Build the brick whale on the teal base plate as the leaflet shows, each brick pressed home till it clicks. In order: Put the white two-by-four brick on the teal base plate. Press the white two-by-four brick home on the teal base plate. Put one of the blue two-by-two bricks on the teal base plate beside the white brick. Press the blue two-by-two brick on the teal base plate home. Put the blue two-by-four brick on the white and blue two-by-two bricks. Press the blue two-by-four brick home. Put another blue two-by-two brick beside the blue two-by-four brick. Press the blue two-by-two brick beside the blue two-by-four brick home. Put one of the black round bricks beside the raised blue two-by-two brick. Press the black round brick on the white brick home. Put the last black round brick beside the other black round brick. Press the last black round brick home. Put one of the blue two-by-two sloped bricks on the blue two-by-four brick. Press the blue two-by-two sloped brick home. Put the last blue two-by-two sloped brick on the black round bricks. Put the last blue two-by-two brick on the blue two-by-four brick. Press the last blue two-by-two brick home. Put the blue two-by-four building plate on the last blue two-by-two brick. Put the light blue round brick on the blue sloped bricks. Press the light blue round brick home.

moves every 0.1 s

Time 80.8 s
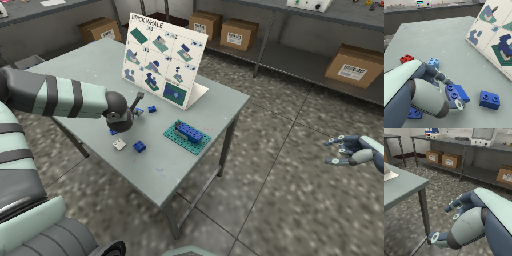C549 R591593313436571530543500590028t512511604i513567606m505537562r492534555e628561208 L449617378537571560585500447016t513481604i513441605m505464556r492466551e415538306

L529491487500530499500
L530491487500530500500
L531491487501530500500
L530491487501530500500
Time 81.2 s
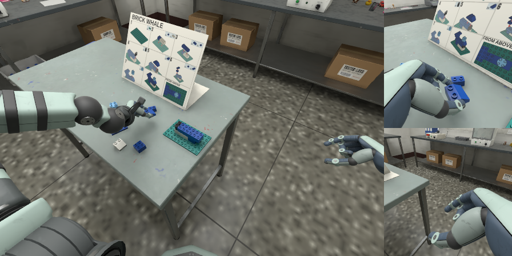C549 R591593313436571530543500590028t512511604i513567606m505537562r492534555e629560208 L461614373556571542560500420016t513481604i513441605m505464556r492466551e401544296

L529492487500530500500e487514491
L529492487500529500500e494509497
L530492487500529500500e500503502
L530492488500529500500
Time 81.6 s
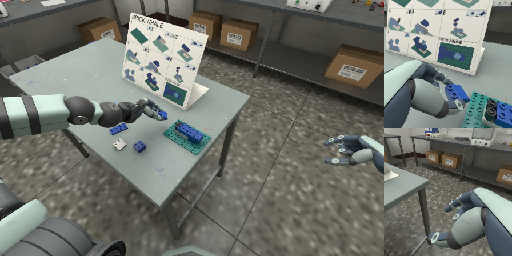C549 R591593313436571530543500590028t512511604i513567606m505537562r492534555e629560208 L474611367569571515522500402016t513481604i513441605m505464556r492466551e398548293

L530491488501529500500
L530492487500529500500
L529493487500529500500
L529494488500529500500
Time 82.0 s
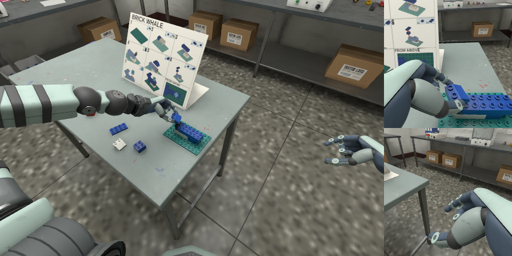C549 R591593313436571530543500590028t512511604i513567606m505537562r492534555e628560208 L488608361567572482474500403016t513481604i513441605m505464556r492466551e404544299

L526497490500528500500
L517506493500523500500
L507513497500516500500
L500510499500508500500
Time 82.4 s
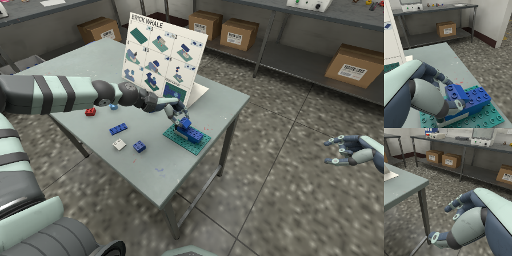C549 R591593313436571530543500590028t512511604i513567606m505537562r492534555e628560208 L496610357557572460444499417016t513481604i513441605m505464556r492466551e412544307

hold
hold
hold
L502503498
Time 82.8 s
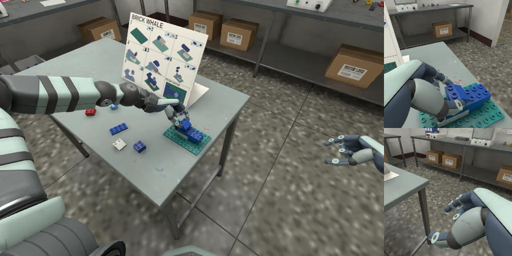C549 R591593313436571530543500590028t512511604i513567606m505537562r492534555e628560208 L496611357556572459442499419016t513481604i513441605m505464556r492466551e413545308

L503507498501500499500
L503507498
L501504499
L500504499
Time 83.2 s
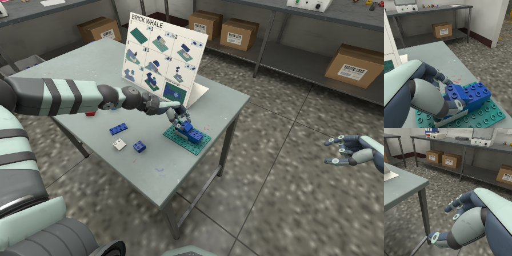C549 R591593313436571530543500590028t512511604i513567606m505537562r492534555e628560208 L497614357557572460442500419016t513481604i513441605m505464556r492466551e413546308

L499504499
L499504499
hold
Lt498495499m500499499r500499499
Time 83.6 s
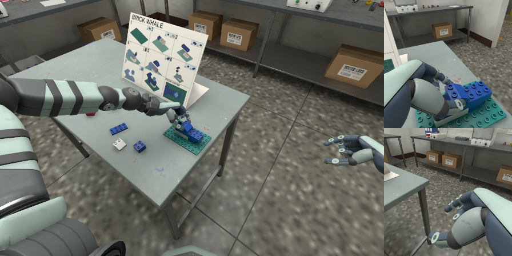C549 R591593313436571530543500590028t512511604i513567606m505537562r492534555e628560208 L497614357557572460442501419017t514481604i513441605m505463556r492465550e414546309

hold
Lt499496499i500504499
L500501499t500499500i500501500m500501501r500501500
L500499499t501500500i500499500r500501501
hold
L499497499t500501500i500499500
L499493499i500499500
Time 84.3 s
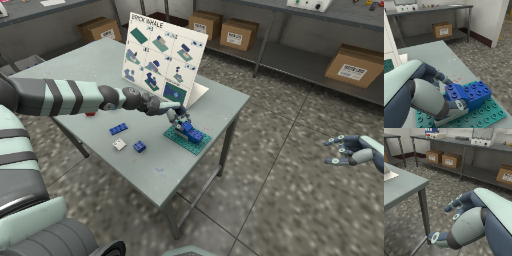C549 R591593313436571530543500590028t512511604i513567606m505537562r492534555e628560208 L497614357557572460442500419018t514483604i513440605m505464556r492466550e414546309

L499490499t500503500i500497500
L498489497t500506500i500493500m500500502r500500501
L496490495i500494500m500500504r500500503
L492493491t499503500m500500504r500501504
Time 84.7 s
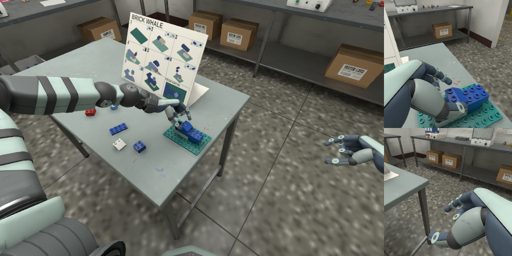C549 R591593313436571530543500590028t512511604i513567606m505537562r492534555e628560208 L497611356557572460442500419025t514487604i513435605m505464557r492466551e412544307

L488497488m500500503
L490501489m500499502r500500502
L494503493
L497506497m500500501
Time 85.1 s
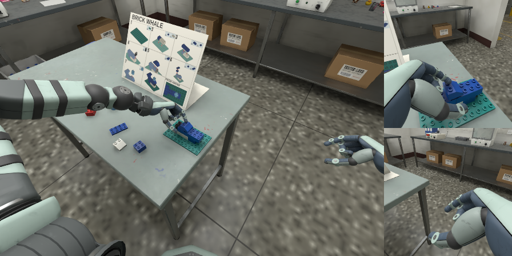C549 R591593313436571530543500590028t512511604i513567606m505537562r492534555e628560208 L493610353557572460442500419028t513489604i513433605m505463562r492466555e408544304

L498509498i499500500m500500501
L499511498i499499500
L499511496
L499511496i498498500
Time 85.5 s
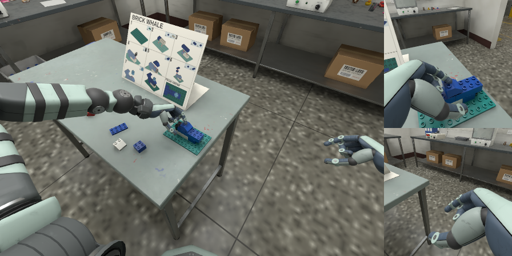C549 R591593313436571530543500590028t512511604i513567606m505537562r492534555e628560209 L493612353557572461442502419027t513489604i515434605m505463562r492466555e408546304

hold
Li497497500
hold
L499507499
L499498500i496496500
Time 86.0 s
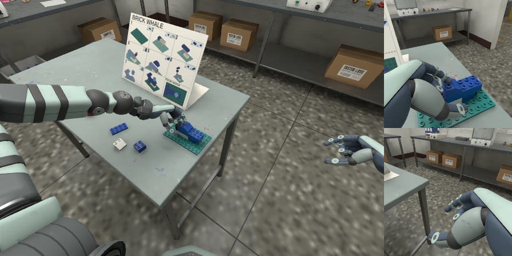C549 R591593314436571530543500590028t512511604i513567606m505537562r492534555e628560209 L493613352558572461442503419027t513489604i515434605m505463562r492466555e408546305

L499486502
L500468500i496497500
L500456496i499500500
L499468494i501502500
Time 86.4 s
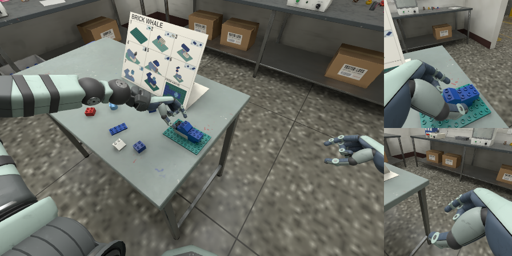C549 R591593313436571530543500590028t512511604i513567606m505537562r492534555e628560208 L492602352557572460442501419029t513489604i511430605m505463562r492466555e407541300

L499487497i502502500
hold
hold
hold
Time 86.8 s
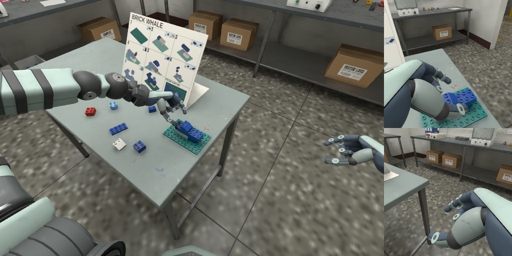C549 R591593313436571530543500590028t512511604i513567606m505537562r492534555e628560208 L492599351557572460442500419028t513489604i513432605m505463562r492466555e406540299

hold
B500503504
B498511516
B496522533
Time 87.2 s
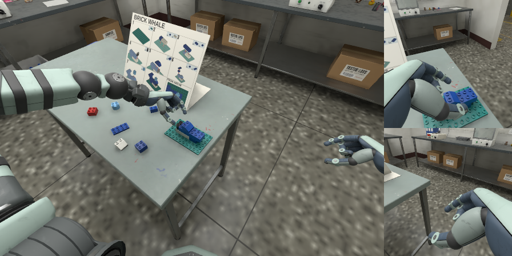C549 R591593313436570530543500590028t512511604i513567606m505537562r492534555e627560208 L492598351556572460442500419028t513489604i513432605m505463562r492466555e405540299

B493533549
B491541561
B489546568
B489547569
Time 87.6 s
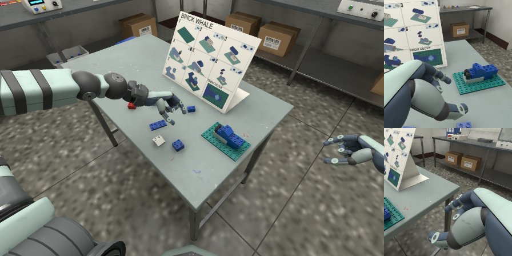C549 R591593313436571530543500590028t512511604i513567606m505537562r492534555e628560208 L492599351557572460442500419028t513489604i513432605m505463562r492466555e406540298

B490544566
B492538557
B494530545
B496519528
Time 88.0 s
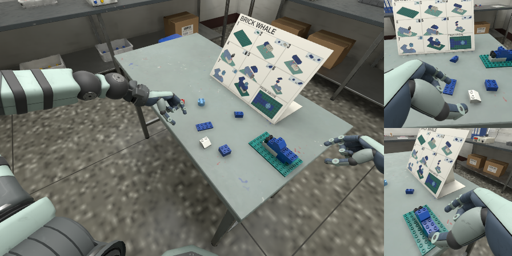C549 R591593313437571530543500590028t512511604i513567606m505537562r492534555e630560208 L493599351557572460442501419028t513489604i513432605m505463562r492466555e408540299

B498507512
hold
hold
hold
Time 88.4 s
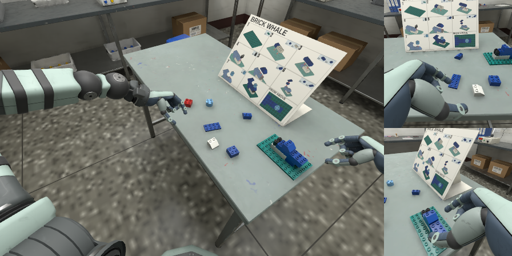C549 R591593313436571530543500590028t512511604i513567606m505537562r492534555e628561208 L493598351557572460442500419028t513489604i513432605m505463562r492466555e406540299

hold
hold
hold
hold
